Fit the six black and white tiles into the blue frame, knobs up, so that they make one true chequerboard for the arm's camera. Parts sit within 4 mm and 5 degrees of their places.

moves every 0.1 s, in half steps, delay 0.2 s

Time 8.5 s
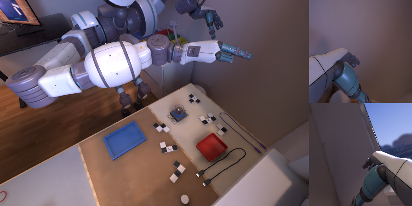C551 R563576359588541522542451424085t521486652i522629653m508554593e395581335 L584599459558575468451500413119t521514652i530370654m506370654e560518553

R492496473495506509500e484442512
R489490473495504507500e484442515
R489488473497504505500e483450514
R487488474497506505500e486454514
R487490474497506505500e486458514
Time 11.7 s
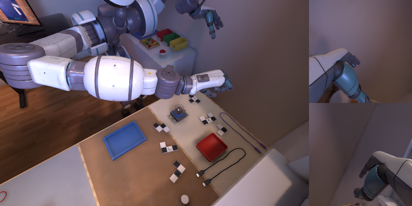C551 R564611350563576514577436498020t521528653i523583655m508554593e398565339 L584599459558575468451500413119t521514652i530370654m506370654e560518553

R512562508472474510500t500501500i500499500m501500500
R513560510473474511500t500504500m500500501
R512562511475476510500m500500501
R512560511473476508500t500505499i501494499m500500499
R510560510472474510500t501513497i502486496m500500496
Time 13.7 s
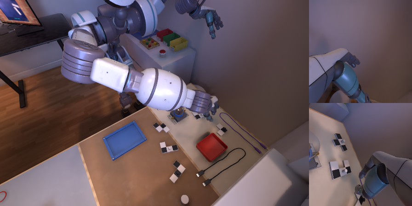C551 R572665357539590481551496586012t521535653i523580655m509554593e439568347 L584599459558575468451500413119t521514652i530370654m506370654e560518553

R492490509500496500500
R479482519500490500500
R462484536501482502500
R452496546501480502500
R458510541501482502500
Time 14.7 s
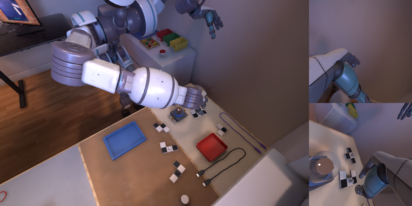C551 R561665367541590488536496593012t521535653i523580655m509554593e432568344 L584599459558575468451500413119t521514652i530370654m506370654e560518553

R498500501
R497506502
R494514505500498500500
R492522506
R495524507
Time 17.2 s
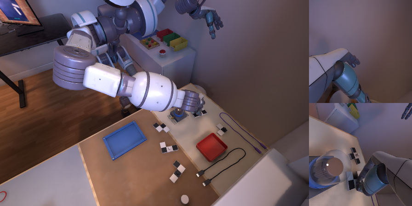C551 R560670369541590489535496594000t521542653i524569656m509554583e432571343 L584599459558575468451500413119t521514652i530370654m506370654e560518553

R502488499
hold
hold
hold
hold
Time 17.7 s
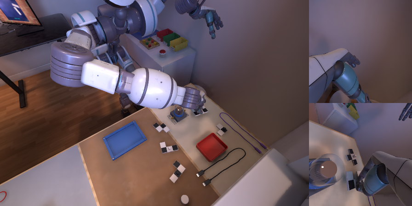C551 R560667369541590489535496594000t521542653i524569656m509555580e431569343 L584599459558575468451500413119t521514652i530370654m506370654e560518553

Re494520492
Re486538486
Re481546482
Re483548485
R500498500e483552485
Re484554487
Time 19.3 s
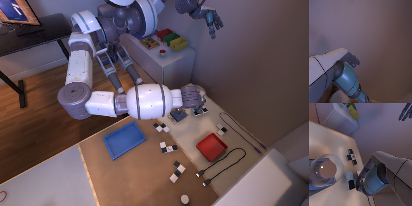C551 R560667369541591489535496594000t521542653i524570656m509555580e422606337 L584599459558575468451500413119t521514652i530370654m506370654e560518553

Re502570512
Re504568515
R501500502e507570518
Re509570521
Re511570524
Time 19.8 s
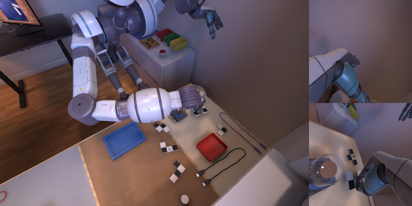C551 R560667369541591489535496593000t521542653i524570656m509555580e422629341 L584599459558575468451500413119t521514652i530370654m506370654e560518553

Re514570527
Re519568531
R501500502e520568535
Rt502508498m500501500e524566537
Re527564540
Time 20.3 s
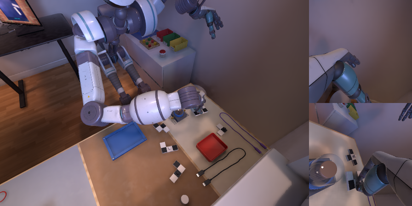C551 R560667369541591489535495593000t521542653i524570656m509555580e424644346 L584599459558575468451500413119t521514652i530370654m506370654e560518553

Re529562543
R501498502e532558546
R501486502e526536533
R500500500
hold
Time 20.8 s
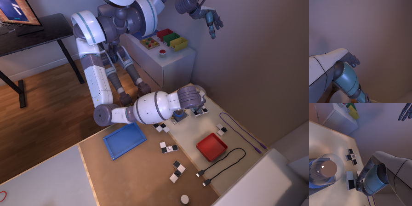C551 R559667369541591489535496593000t521542653i524570656m509556580e431661357 L584599460558575468451500413119t521514652i530370654m506370654e560518553

hold
hold
hold
R500500500
Re494490492
Re484470477
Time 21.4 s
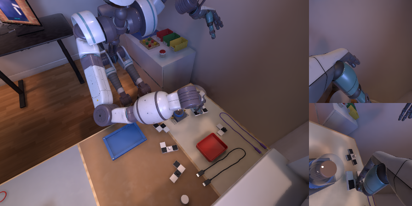C551 R559667368541591488535496593000t521542653i524570656m509556580e431660357 L584599459558575468451500413119t521514652i530370654m506370654e560518553

Re478454466
Re477448465
Re478448466
Re484460477
hold
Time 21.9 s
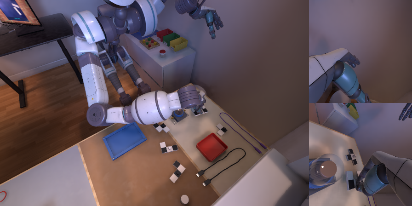C551 R559667368541591488536496593000t521542653i524570656m509556580e427652351 L584599459558575468451500413119t521514652i530370654m506370654e560518553

hold
hold
hold
R500482500
R500462500
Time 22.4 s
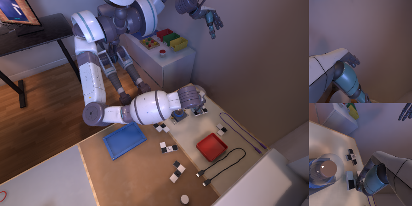C551 R559667368541591488535496593000t521542653i524570656m509556580e425647348 L584599459558575468451500413119t521514652i530370654m506370654e560518553

R500436500
R497420500500502500500
R489408496500510500500
R475410492501518502500
R449422481503524500500
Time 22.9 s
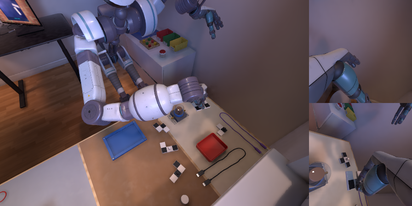C551 R559652368541590488537496593000t521542653i524570656m509556580e427641346 L584599459558575468451500413119t521514652i530370654m506370654e560518553

R425438473502526499500
R408458468502526499500
R404470466502526499500
R403482465503526500500
R402488463501526502500
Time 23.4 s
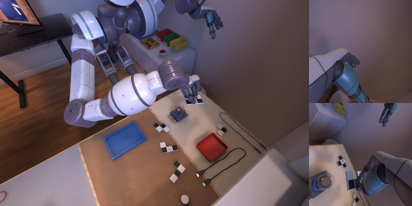C551 R539634361537590479559495581000t521542653i524570656m509556580e407633339 L584599459558575468451500413119t521514652i530370654m506370654e560518553

R402490463501526502500
R400492464503526500500
R400496462503528500500e384484508
R400498462501528502500e382480512
R400500464500526500500e385480520
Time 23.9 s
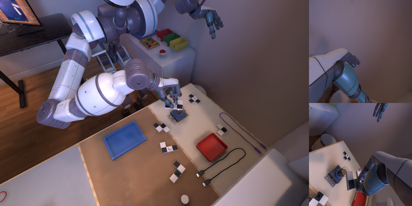C551 R512632351531591472577494564000t521542653i524570656m509556580e377631339 L584599459557575467451500413119t521514652i530370654m506370654e560518553

R400502464500526500500e383480527
R402504463503526500500e385474532
R409506465503524500500
R441504478500516500500
hold
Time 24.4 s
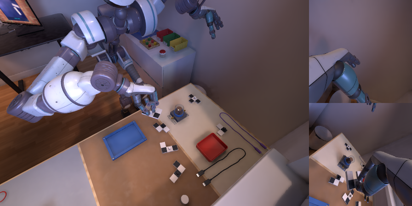C551 R488632342524591466589493545000t521542653i524570656m509556580e352626345 L584599459558575467451500413119t521514652i530370654m506370654e560518553

hold
hold
hold
hold
R497498500
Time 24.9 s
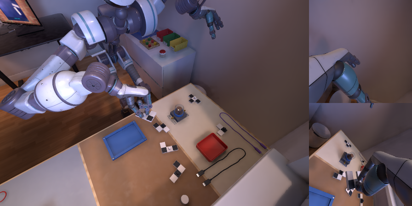C551 R483633340523591465591493541000t521542653i524570656m509556580e344623348 L584599459558575468451500413119t521514652i530370654m506370654e560518553

hold
hold
R500500500
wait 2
Re507510499
Re513530500
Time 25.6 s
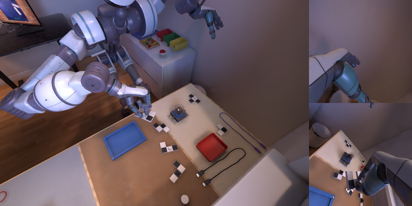C551 R483633340523591465591493541000t521542653i524570656m509556580e343623348 L584599459558575468451500413119t521514652i530370654m506370654e560518553

Re520546502
Re528552503
Re529556505
Re535558505
Re541560506
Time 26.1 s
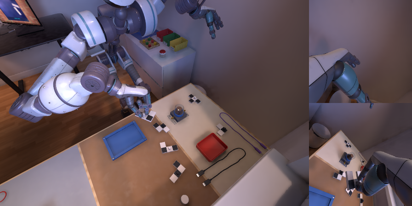C551 R483632340523591465591493541000t521542653i524570656m509556580e347632349 L584599459558575468451500413119t521514652i530370654m506370654e560518553

Re545562508
Re546560509
Re536542507
hold
hold
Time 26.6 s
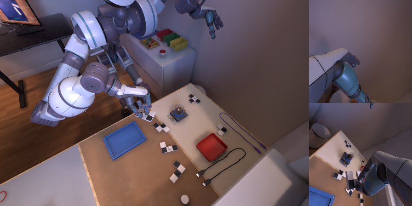C551 R483633340523591465591492541000t521542653i524570656m509556580e357648351 L584599459558575468451500413119t521514652i530370654m506370654e560518553

hold
R488506497500504500500
R474516490500510500500
R455524482500514500500
R441528478500518500500
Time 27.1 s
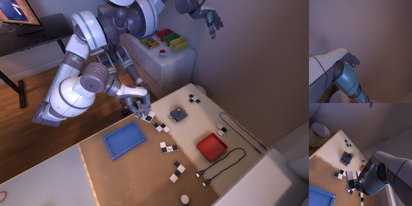C551 R481634339522591465592493539000t521542653i524570656m509556580e358650352 L584599459558575468451500413119t521514652i530370654m506370654e560518553

R429534475500524500500
R422540473502526499500
R424542471502526499500
R428542473500524500500
R433542474500522500500e429494552
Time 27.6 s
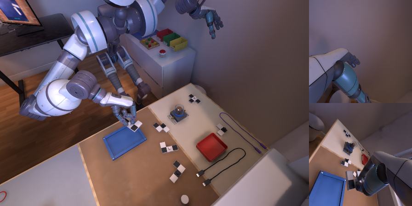C551 R461643332515591461598492518000t521542653i524570656m509556580e332647364 L584599459557575467451500413119t521514652i530370654m506370654e560518553

R436542477500522500500e461540557
R437544476500524500500e493590565
R436552474498526501500e498590571
R443556479500524503500e489562563
R462556487500520503500e487540548
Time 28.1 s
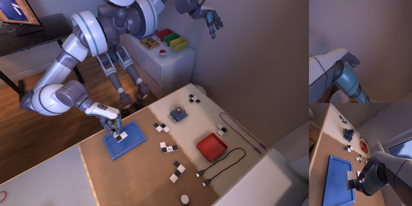C551 R444655325507591459600491497000t521542653i524570656m509556580e322660381 L584599459557575467451500413119t521514652i530370654m506370654e560518553

R482550494500514503500e493530533
R496538498e499520521
R500526500e500512513
R500514500500502500500e501506507
hold
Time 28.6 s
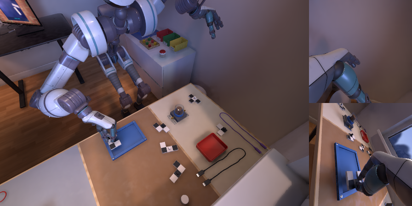C551 R438666323502591459599492487000t521542653i524570656m509556580e320667389 L584599459558575468451500413119t521514652i530370654m506370654e560518553

hold
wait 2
Rt503507498i501492497
R503500500
hold
hold
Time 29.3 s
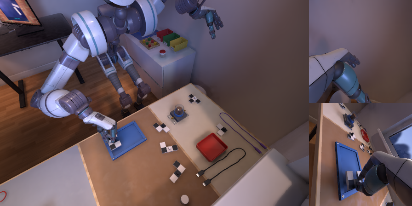C551 R438667323502591459599492486000t522542653i524570656m509556580e320667390 L584599459558575468451500413119t521514652i530370654m506370654e560518553

hold
R500502500500492503500
R500502500497486505500
R499502498497488505500
R499502498498492504500
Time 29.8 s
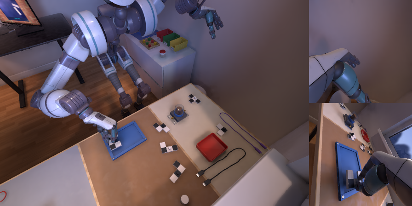C551 R438668323502591459599493490000t523542653i524569655m509556580e319666389 L584599459558575468451500413119t521514652i530370654m506370654e560518553

R500506500t500507498
R500508500
R500510500
R500508500
R498508501
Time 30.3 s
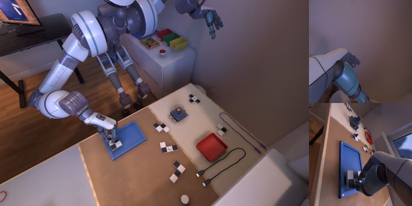C551 R438669323502591458600495495000t522542653i524569655m509556580e319665389 L584599459558575468451500413119t521514652i530370654m506370654e560518553

R497508500
R497508500500498500500
R497506500
R497504500
hold
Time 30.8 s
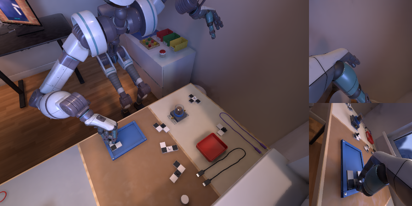C551 R438671323502591458600495495000t522542653i524569655m509556580e319666390 L584599459558575468451500413119t521514652i530370654m506370654e560518553

hold
Rt501504499i501496499
R500500500t501500500i500499500
Rt500499500i500501500
Rt500499500
Rt500498500i500501499
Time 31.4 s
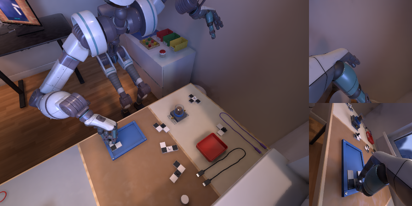C551 R438671323502591458600495495001t522542653i524571656m509556580e318666391 L584599459558575468451500413119t521514652i530370654m506370654e560518553

hold
Rt500494500i499505499m500500501
Rt500489500i499511499m500498504
Rt500489500i499509500m500499504
Rt499491500i499504500m500497506
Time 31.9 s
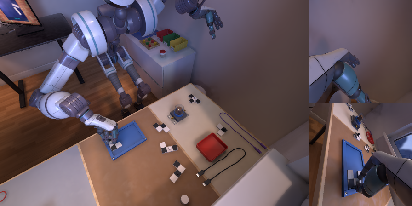C551 R438671323502591458600495495009t522536653i524577654m509555582e318666391 L584599459558575468451500413119t521514652i530370654m506370654e560518553

R500500500t500495500m500500508
R500498500i500499500
R500496500t500500501m500502505
R500496500t500503501
R500494500t500506500
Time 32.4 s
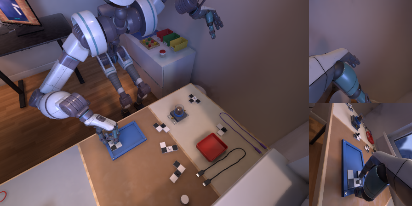C551 R437671323502591458600495495019t521528653i523581654m509554591e318666390 L584599459558575468451500413119t521514652i530370654m506370654e560518553

R500494500t500506500
R500486500
R500472500
R500460487t500501500
R501452463e508464458
